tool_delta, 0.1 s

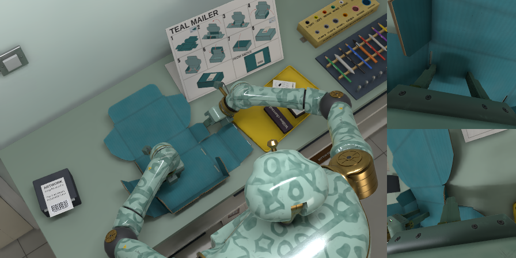R 28 1515 792, -59 80 -11, 61 53 59, 0. L -99 1555 602, -2 100 3, 83 0 56, 72. Base. Camera 1570, -1 89 46, 100 1 0

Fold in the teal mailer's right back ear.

R490474509495500500500 L498499512500500501501 B500500500
